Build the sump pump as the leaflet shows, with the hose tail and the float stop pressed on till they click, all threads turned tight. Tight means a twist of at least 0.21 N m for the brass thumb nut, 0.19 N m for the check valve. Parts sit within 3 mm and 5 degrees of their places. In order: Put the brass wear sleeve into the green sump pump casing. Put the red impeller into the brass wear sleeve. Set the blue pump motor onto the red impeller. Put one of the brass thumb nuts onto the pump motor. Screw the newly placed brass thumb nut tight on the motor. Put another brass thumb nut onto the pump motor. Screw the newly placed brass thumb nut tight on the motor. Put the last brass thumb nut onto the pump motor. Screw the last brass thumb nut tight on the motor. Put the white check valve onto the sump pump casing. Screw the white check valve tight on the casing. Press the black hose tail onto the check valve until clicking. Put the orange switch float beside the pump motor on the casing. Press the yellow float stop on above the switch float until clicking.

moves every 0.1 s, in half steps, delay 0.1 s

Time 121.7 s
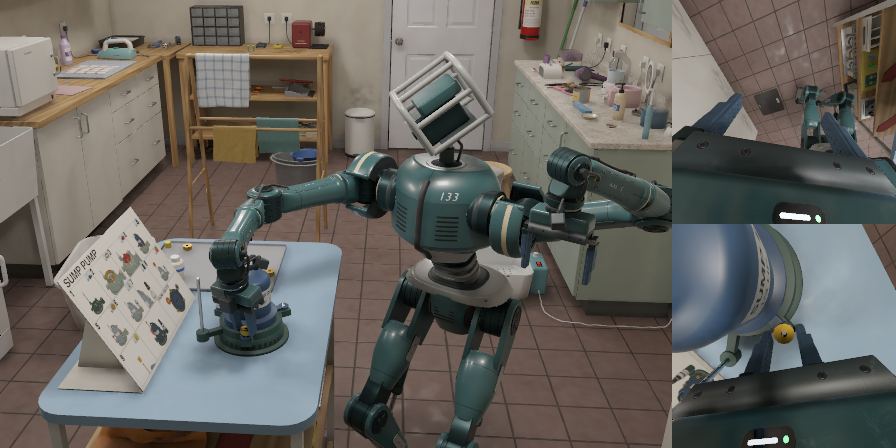C523 R448712598511598518585500448033e455659662 L606654553500600501420500560110e665632584

R503500499500430500500
R502500501500434500485
R500500500500460500500
hold
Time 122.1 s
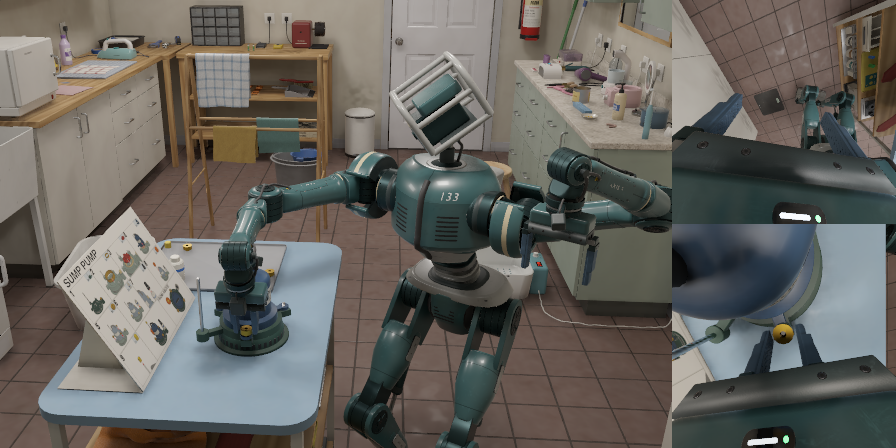C523 R448712598501598521600500493030e456658661 L606654553500600501420500560110e665632584

hold
hold
R500500500500510500500
R500500500500520500500
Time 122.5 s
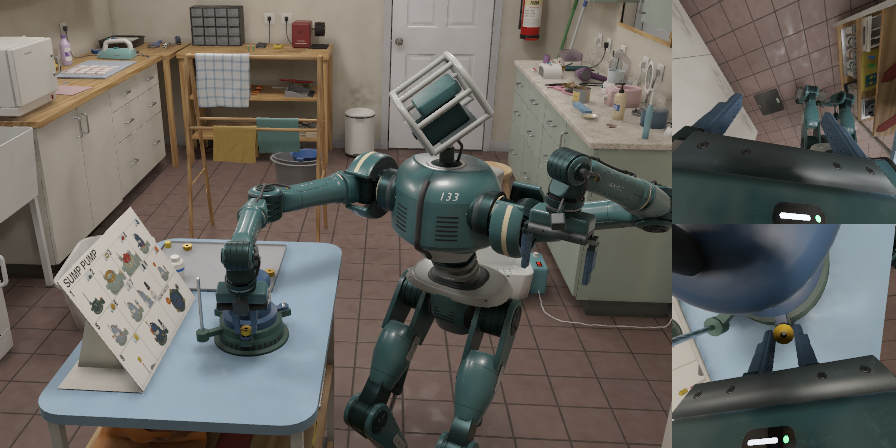C523 R448712598500598521600500499026e456658661 L606654553500600501420500560110e665632584

R500500500500524500500
R500500500500524500500
R500500500500516500500
hold
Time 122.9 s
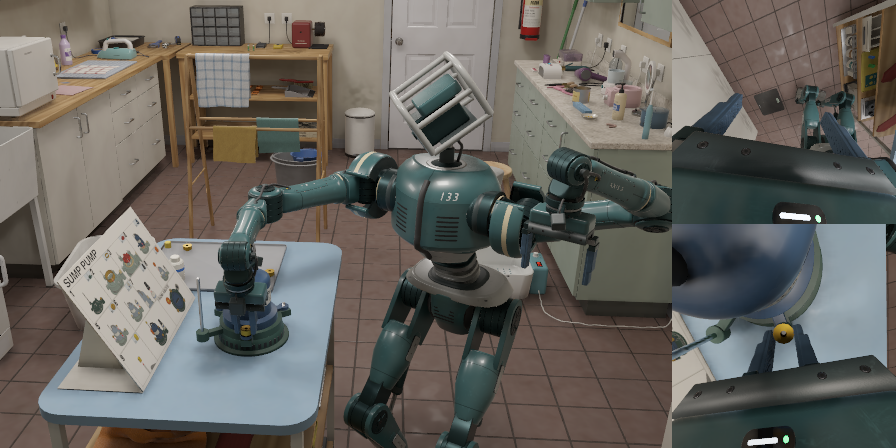C523 R448712598503598521599500485027e456658661 L606654553500600501420500560110e665632584

hold
R500500500500502500510
R500500500500502500506
hold
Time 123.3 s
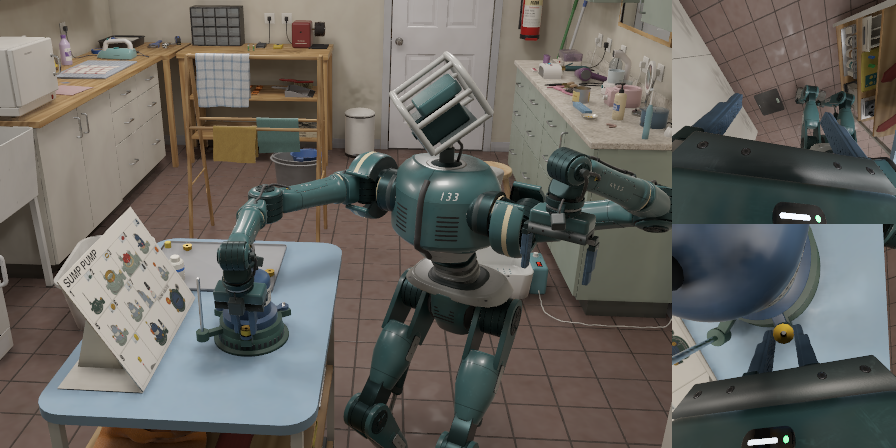C523 R448712598504598521598500483027e456658661 L606654553500600501420500560110e665632584

hold
R500490500
R500474500
R498454496500500500505
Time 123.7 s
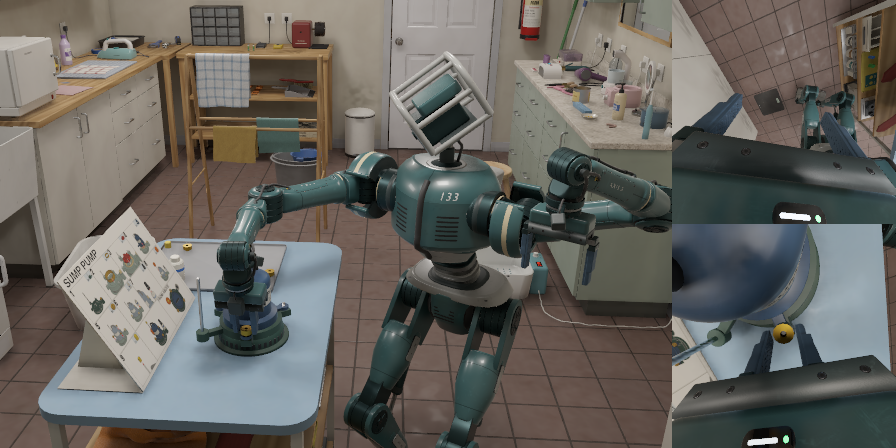C523 R448712598504598521598500482033e456658661 L606654553500600501420500560110e665632584

R496438492497500501500
R488420492494498501500
R479408498488496504500
R468408515484496506500
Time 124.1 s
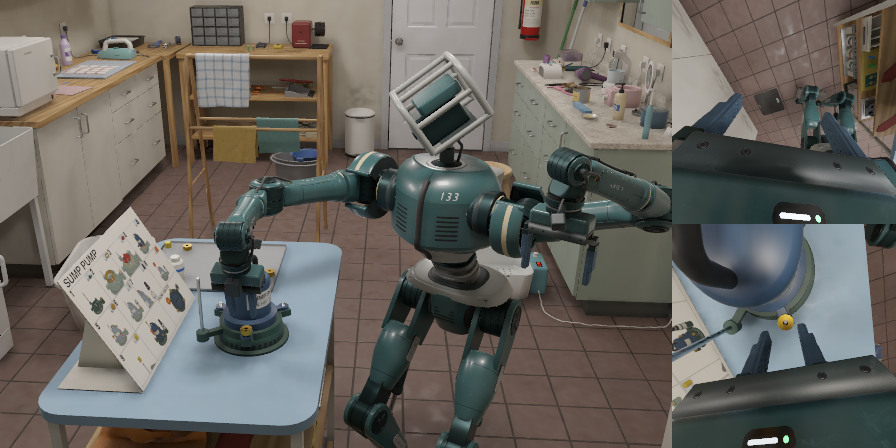C523 R446698597503598519598500482038e457652660 L606654553500600501420500560110e665632584

R456418536484496506500e479448556
R450434553489496505500e479456563
R446452569493496503500e476476571
R445472581496496502500
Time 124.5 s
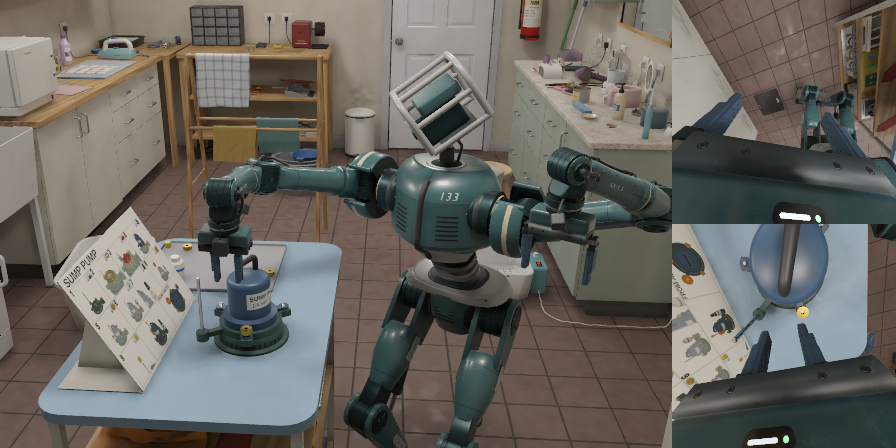C523 R437680603499600508599502485038e453642671 L606654553500600501420500560110e665632584

R443484587499496502500e479490580
R447494589501496503500e485490579
R451502590501496503500e486500578
R454510592502496501500
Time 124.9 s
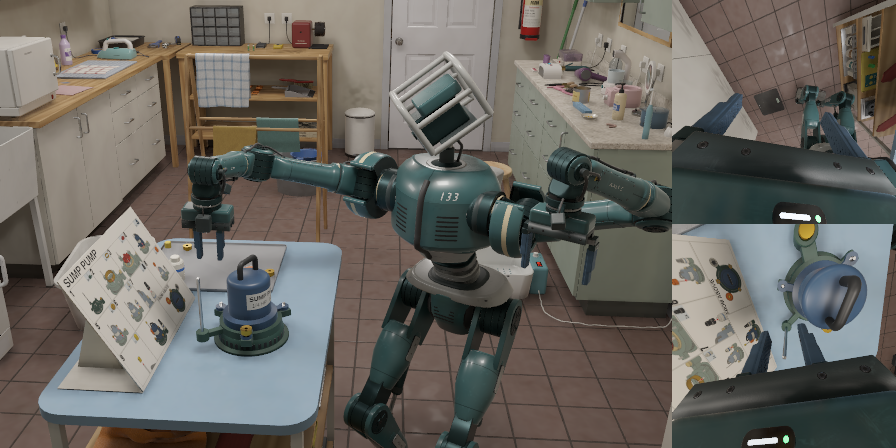C523 R425676622497600506599504488038e448640689 L606654553500600501420500560110e665632584

R455514595503496502500
R455518595503494502500
R459520593503494502500
R460522594503496502500
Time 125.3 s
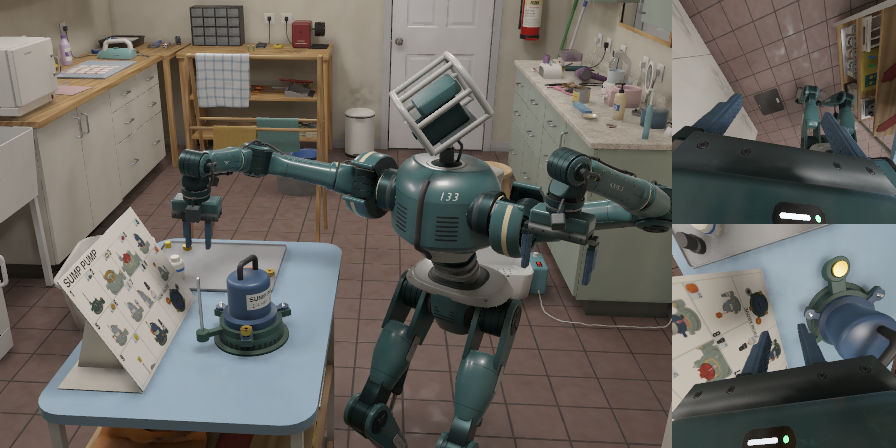C523 R414679643495600507600506492038e445643706 L606654553500600501420500560110e665632584

R462524595503496502500
R464526596504494501500
R466528596506494499500
R468530594507496500500
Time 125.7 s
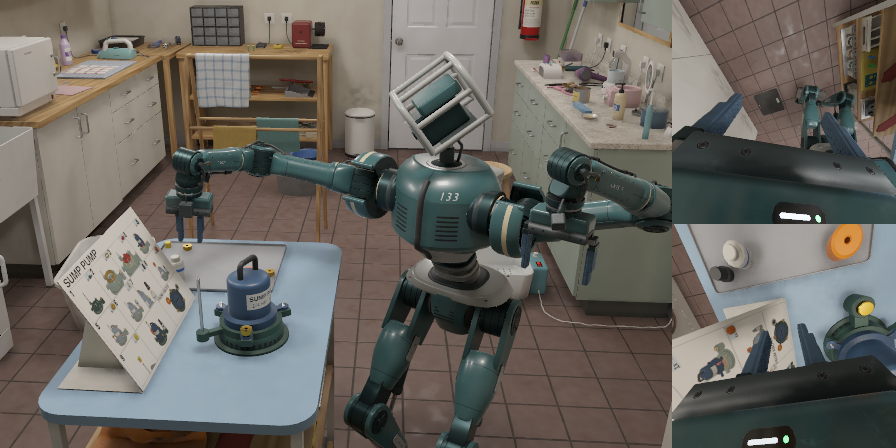C523 R405684664493599509600507496038e447648721 L606654553500600501420500560110e665632584

R469532595506496502500
R470532598506496499500
R473530597507496497500
R473532597507496497500
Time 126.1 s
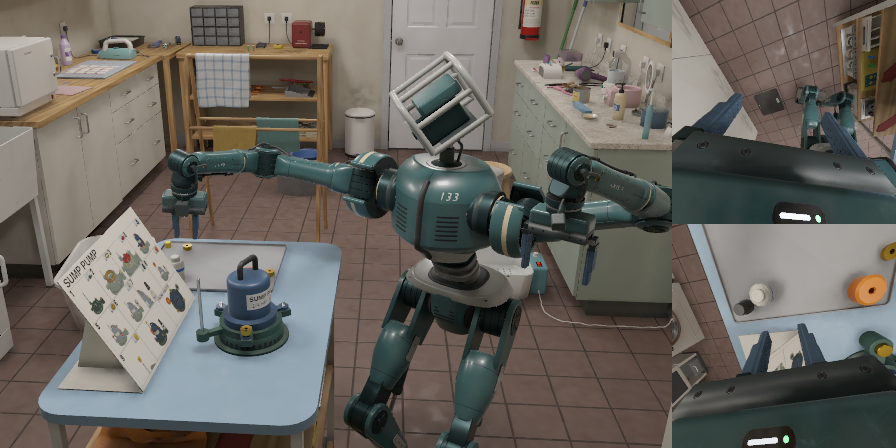C523 R399690682492599512600508500038e450654733 L606654553500600501420500560110e665632584

R475534597507498497500
R478536596505498496500
R479536595505496496500
R481536596505498496500
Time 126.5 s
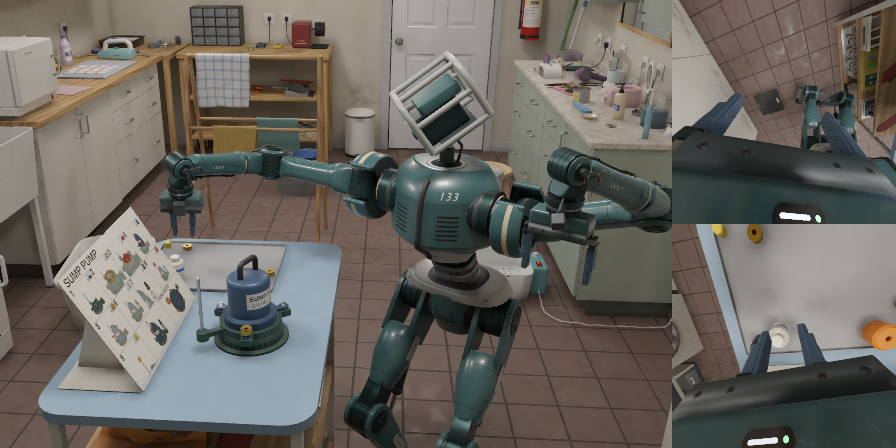C523 R392698706495598517600505503038e454657742 L606654553500600501420500560110e665632584

R481538596503498495500
R484542595503498495500
R486544592502498497500
R487544583501498498500
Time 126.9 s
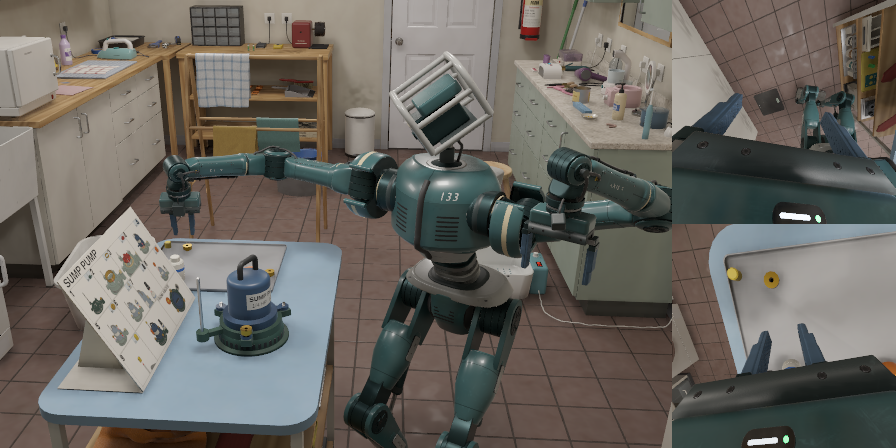C523 R387707728499598520600500505038e457660747 L606654553500600501420500560110e665632584

R489544565
R495542547
R498536528502498501500
R498522511
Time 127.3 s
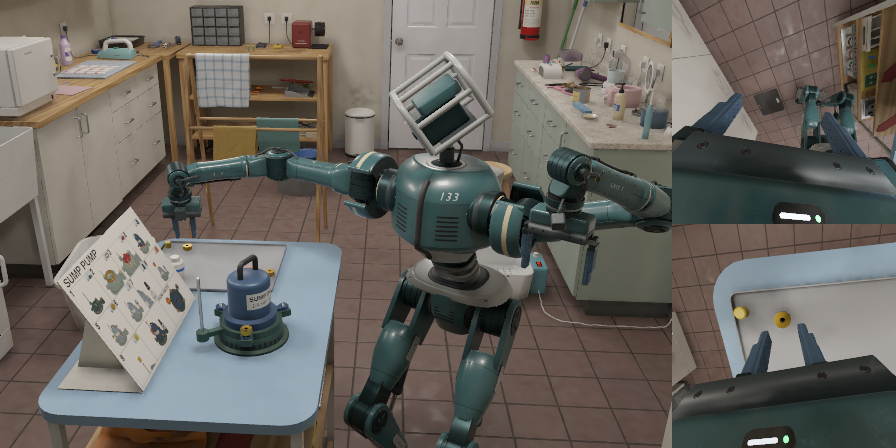C523 R385717743499598521600499506038e459661749 L606654553500600501420500560110e665632584

R499510502
hold
hold
hold
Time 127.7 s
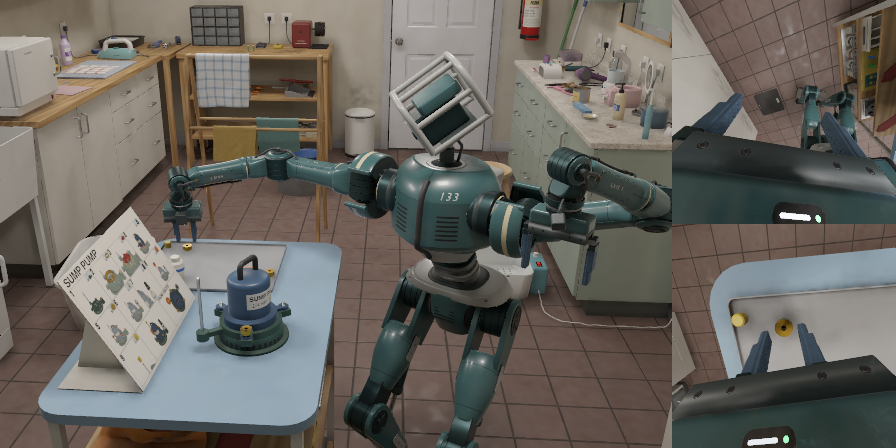C523 R385720744499598521600500507038e459661749 L606654553500600501420500560110e665632584

R500508500497500501500
R500518500497498501500
R499524502
R500526500
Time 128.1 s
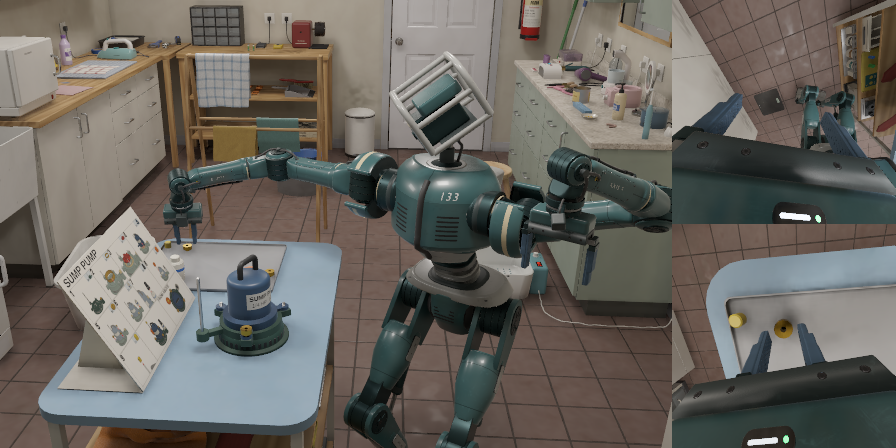C523 R385723744498598520600500508038e459661749 L606654553500600501420500560110e665632584

R501522498
R500514500
R500506500
R500502500
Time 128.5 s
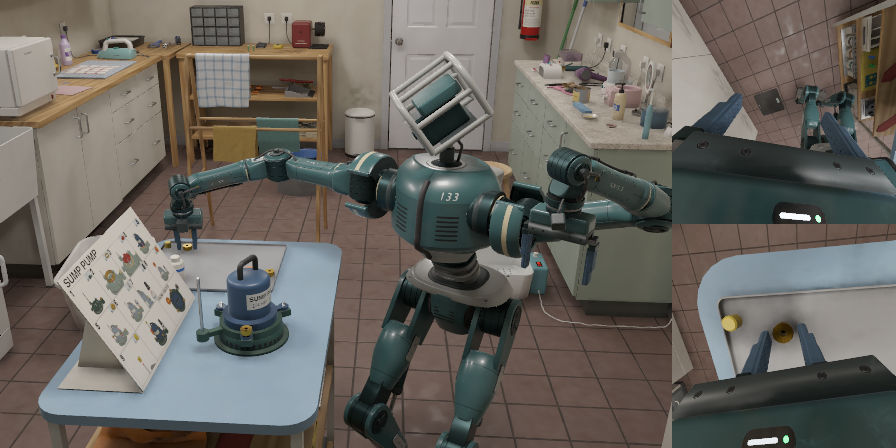C523 R385727744498598520600500508038e458661748 L606654553500600501420500560110e665632584

hold
R500500500500500500480
hold
hold
hold
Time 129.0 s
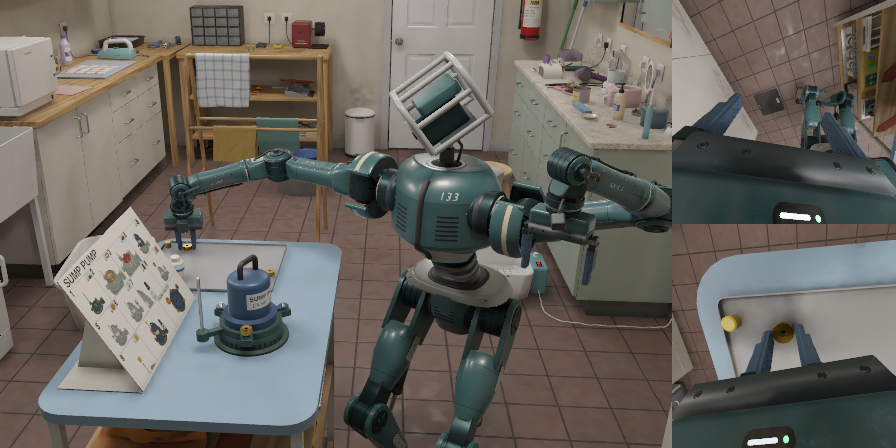C523 R385727744498598520600500508027e458661748 L606654553500600501420500560110e665632584

hold
hold
R503486495500496500500
R509472487500492500500
R524468468500484500500
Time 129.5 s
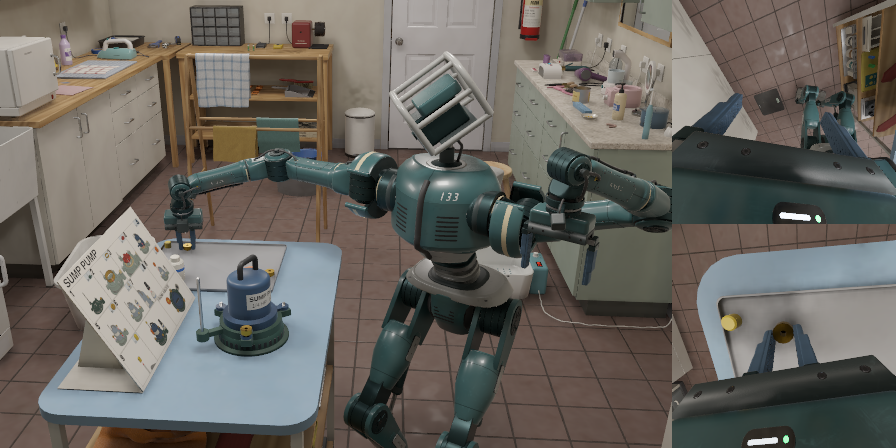C523 R385726744498598520600500509027e459661749 L605654553500600501420500560110e665632584

R540472448500474500500
R553474429500462500500
R560476420500452500500
R561480413498444499500
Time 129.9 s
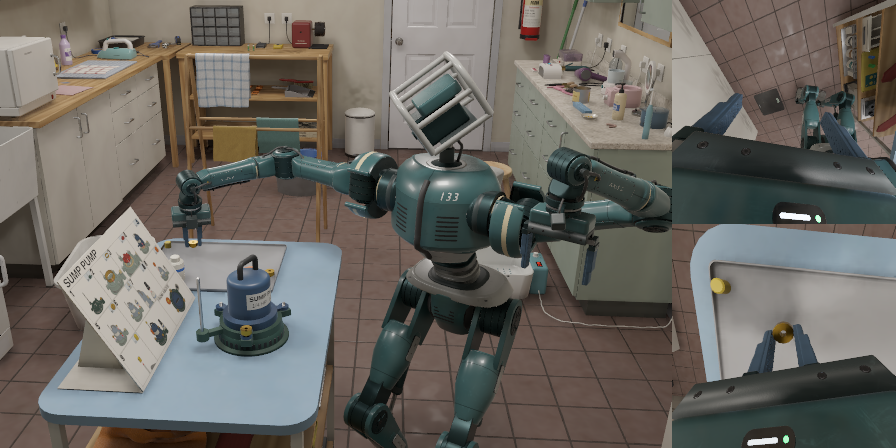C523 R393719733493598519596501528027e464661756 L606654553500600501420500560110e665632584

R562482412499438497500e517508514
R562484412499434497500
R562484412499432497500
R563486415501428498500
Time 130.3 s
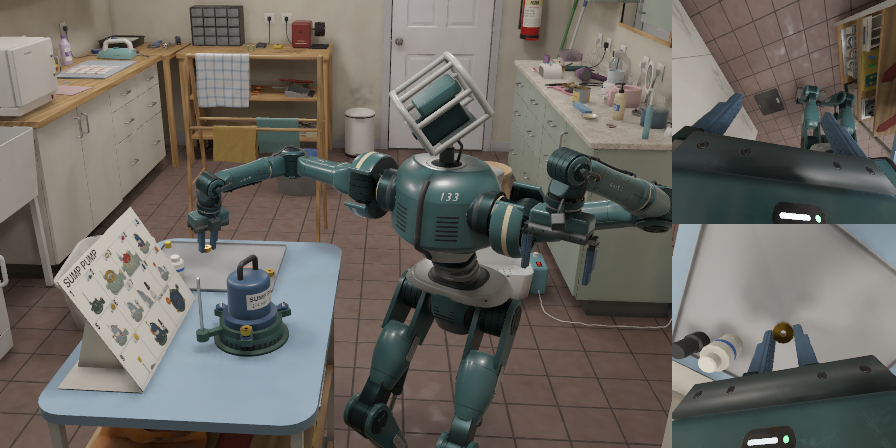C523 R407715714485598515573501568027e468662759 L606654553500600501420500560110e665632584

R560486415500428500500
R560486415498428499500
R559486417499428497500
R559488417499428497500e484504482
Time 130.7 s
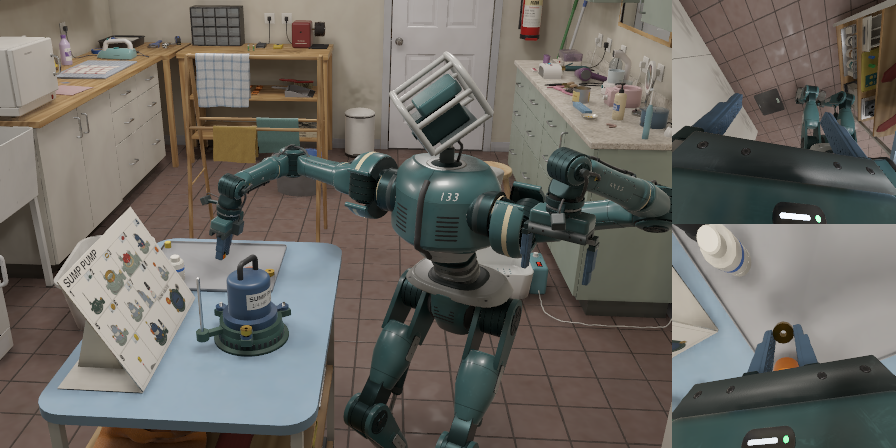C523 R419712698480598507534500594027e468662759 L606654553500600501420500560110e665632584

R558488418498430499500
R559488417498430499500
R562490416500430500500
R564488413500428500500
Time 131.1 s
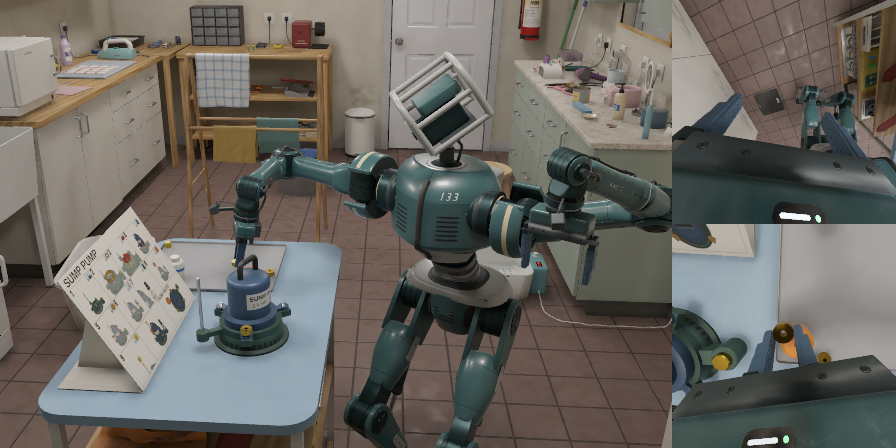C523 R434709678480598494474500596027e463661754 L606654553500600501420500560110e665632584

R566488414498430499500
R567490412498434499500
R565492411500438500500
R567494412500442500500e460482417
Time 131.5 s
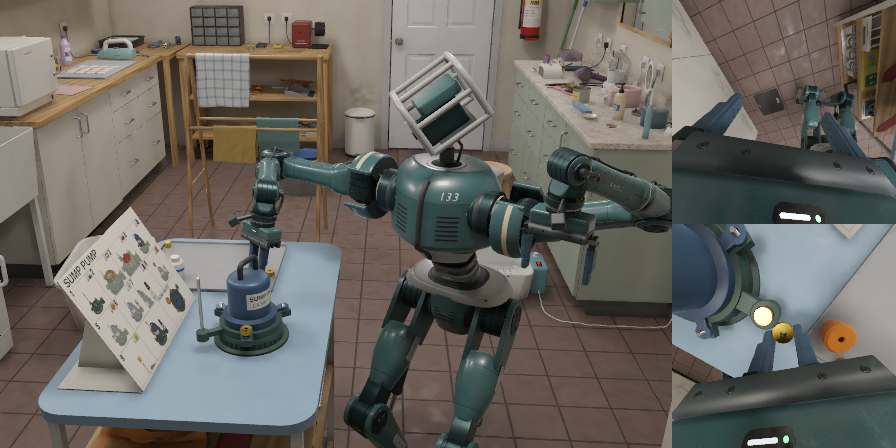C523 R449706659485598485428500570027e454659742 L606654553500600501420500560110e665632584

R565496416498448499500e465480416
R556500424498458499500
R545506437500468500500
R530510455498480499500
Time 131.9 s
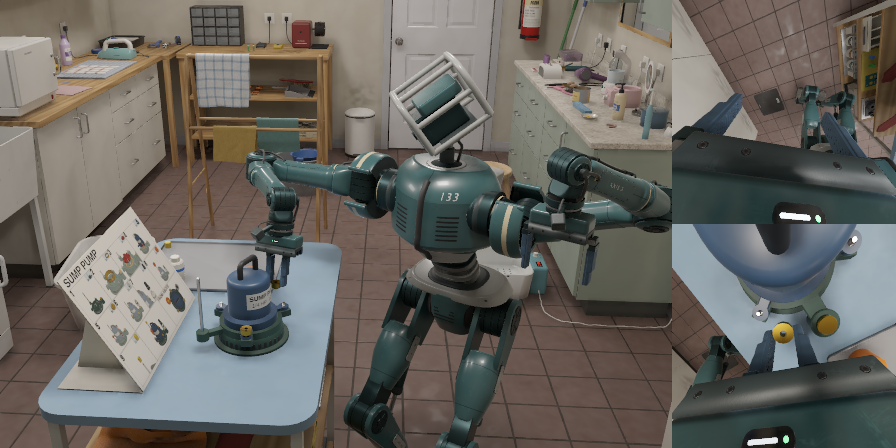C523 R463706641492598481407500536027e446655723 L606654553500600501420500560110e665632584

R516512472498488499500
R506508487
R502502497500498500500
hold
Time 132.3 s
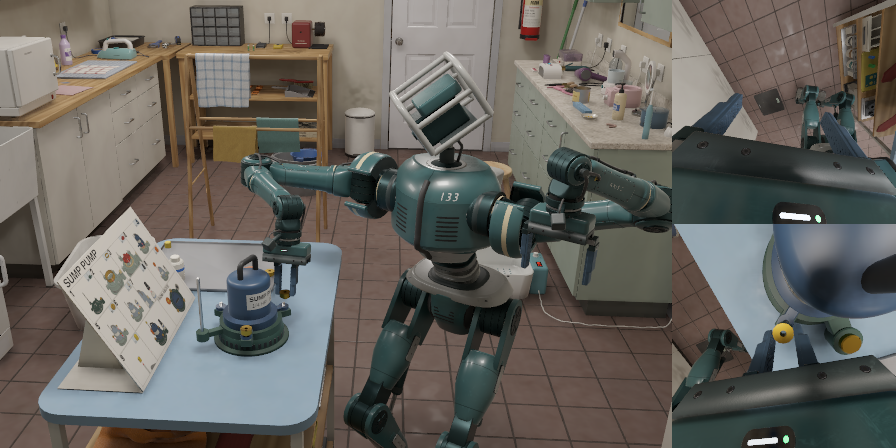C523 R468708634495598480403500526027e445655715 L606654553500600501420500560110e665632584

hold
R497500498
R495502494
R493502493
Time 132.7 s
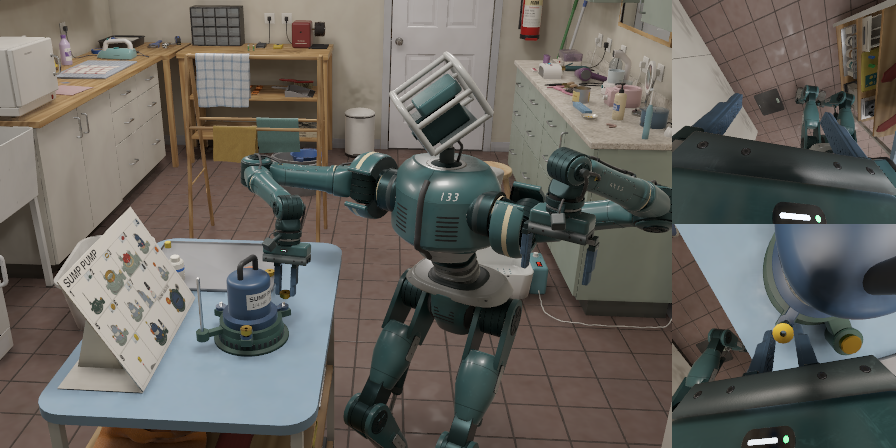C523 R468708633495598480403500525027e445655715 L606654553500600501420500560110e665632584

R493504496
R497506498
R500508500
R500510500
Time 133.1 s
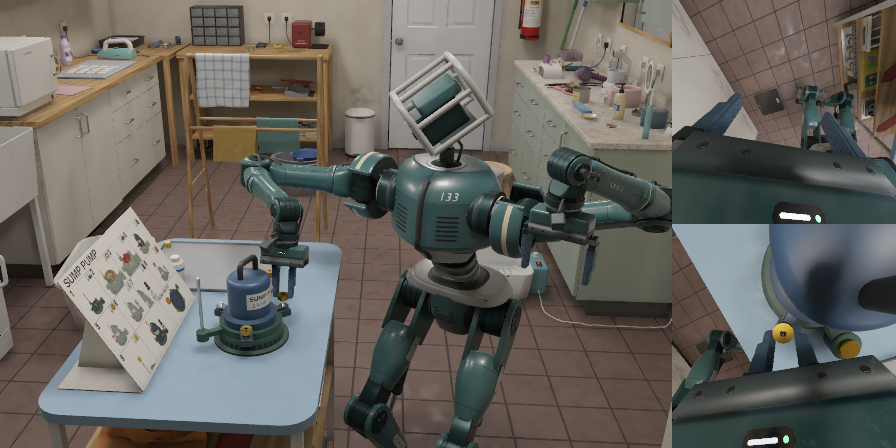C523 R467709632495598480403500525027e445655714 L606654553500600501420500560110e665632584

R500512500
R500510500
R500508500500508500500
R500508500500544500500
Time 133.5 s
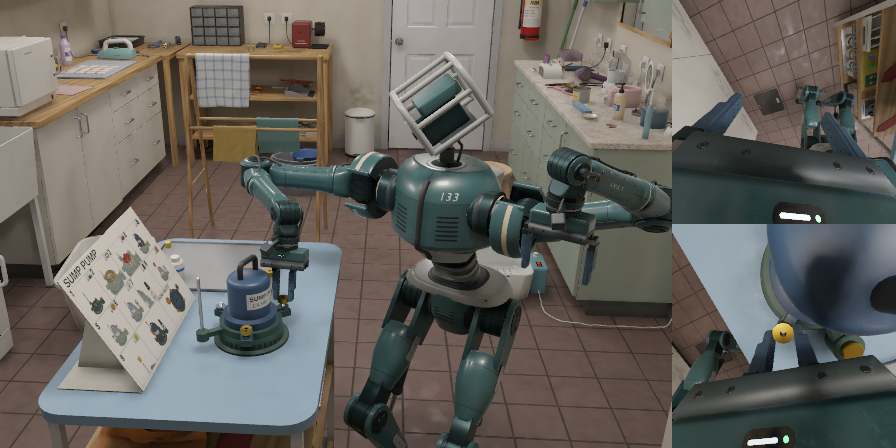C523 R467711632495598480403500525026e444656714 L606653553500600501420500560110e665632584

R501506498502582501500e495490472
R499502497502600501500
R499502497500604500500
R499502497500604500500
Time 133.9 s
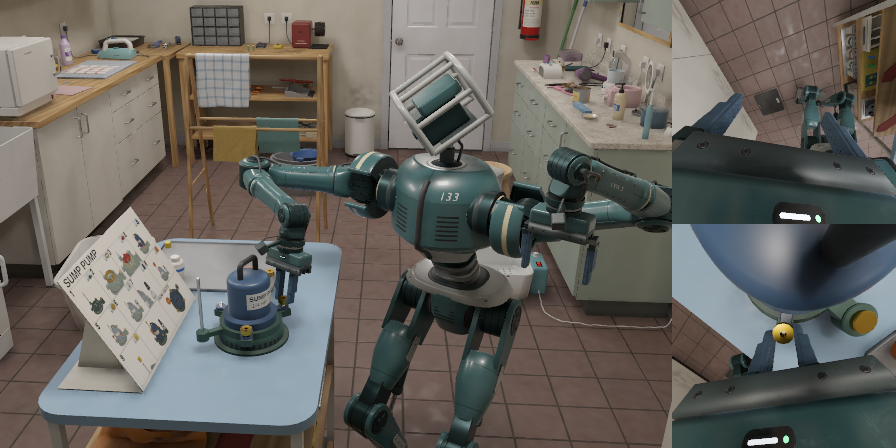C523 R467712632486598485429500570026e444655709 L606654553500600501420500560110e665632584

R498502496502604501500
R498502496502604501500
R498502496501596503500e502494458
R498502496501560503500
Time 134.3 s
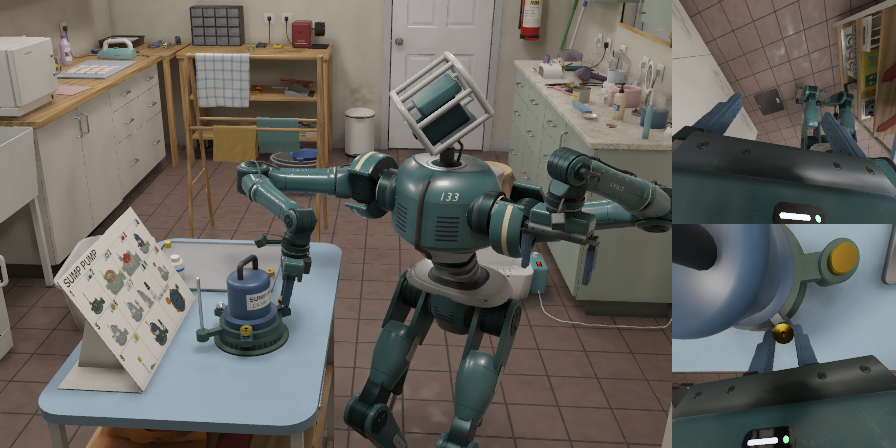C523 R468712632480598500499500600026e444655698 L606654553500600501420500560110e665632584

hold
hold
hold
R498502499498454499510
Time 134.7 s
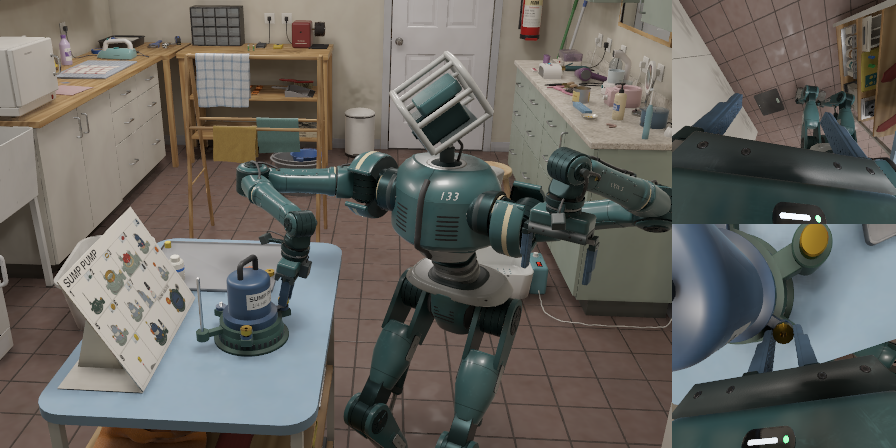C523 R468712632480598506526500597026e444654695 L606654553500600501420500560110e665632584

R499502502498408499507
R499502504500392500500
R501500503500392500500
R499500502501392498500e502500550
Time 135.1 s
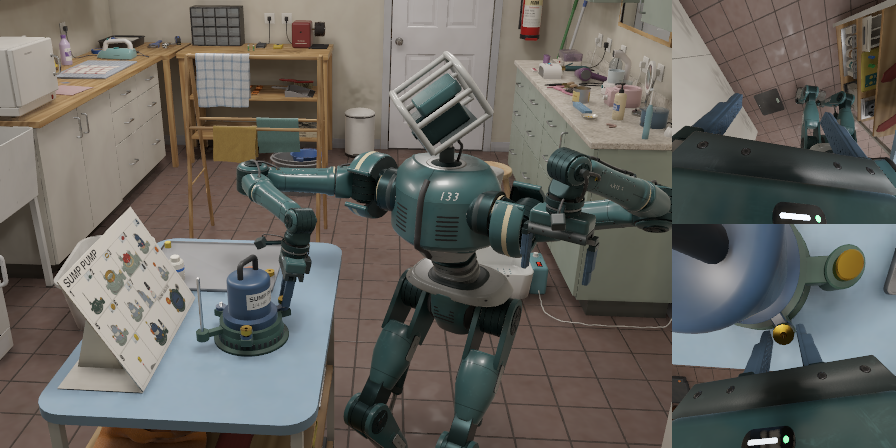C523 R467712632480598494471500596033e444655702 L606654553500600501420500560110e665632584

R497500501501392498500
R497498501498390499500
R498500499498406499484
R500500500500486500500
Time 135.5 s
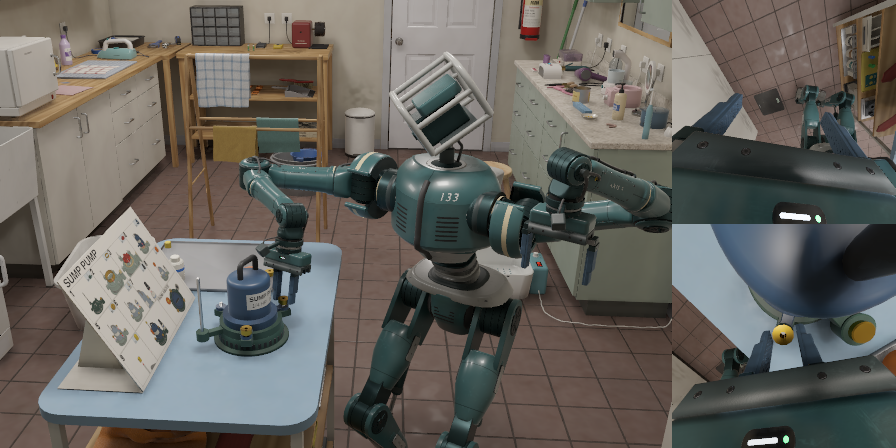C523 R467712632491598481410500544033e444656712 L606654553500600501420500560110e665632584

R503500499502570501500e496490473
R502500501502608501500
R502500501502616501500
R503500499502614501500
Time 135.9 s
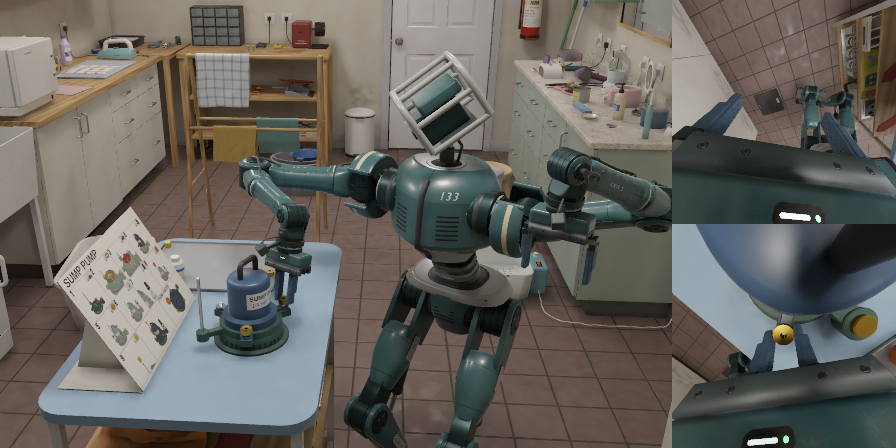C523 R467712632486598485427500568027e444655709 L606653553500600501420500560110e665632584

R503500499500614500500e501492445
R502500497500616500500
R502500497500600500510
R503500499500518500506
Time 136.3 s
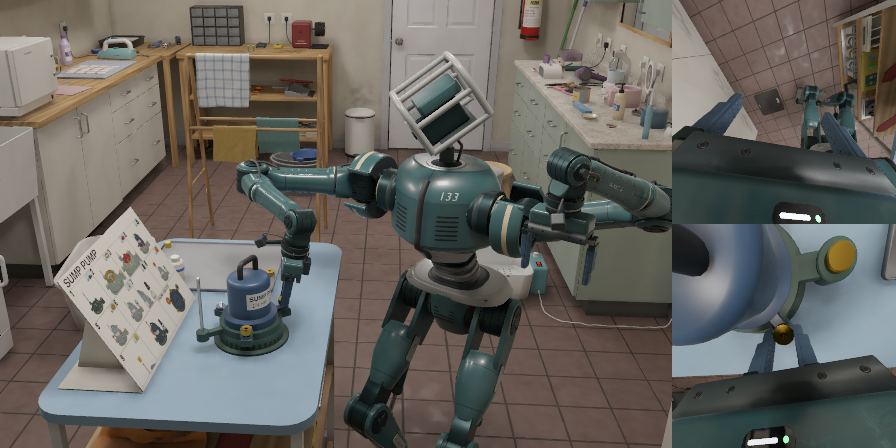C523 R467712632479598501505500600026e444654698 L605654553500600501420500560110e665632584

R502500501500430500500
R498500503498392499500e499498548
R498500503498386499500
R497500501498386499500
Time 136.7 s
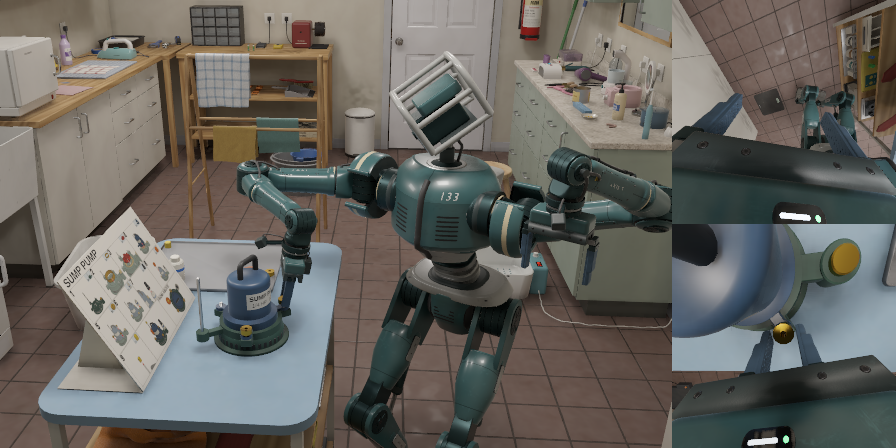C523 R468712632480598495477500597032e444654701 L606653553500600501420500560110e665632584

R499500502500386500500
R497500501500386500500
R498500499500402500485
R500500500500482500500e501498506
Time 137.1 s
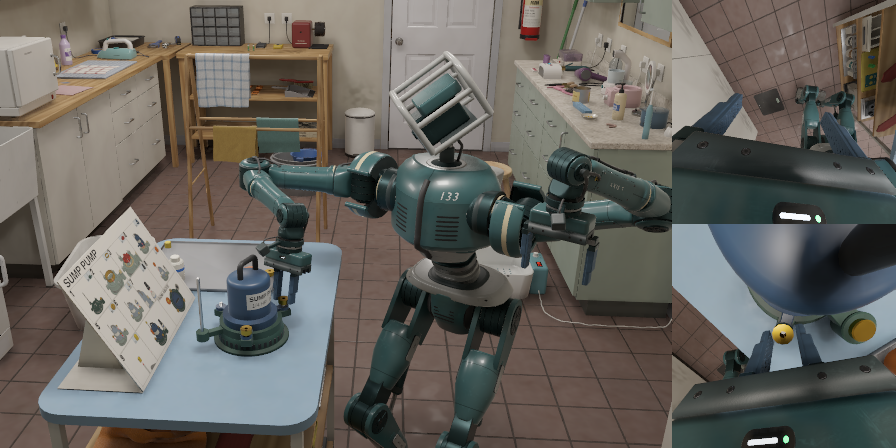C523 R467712632491598481411500545032e444656712 L606654553500600501420500560110e665632584

R502500501500568500500
R502500501502608501500
R502500501502616501500e495490451
R503500499500614500500
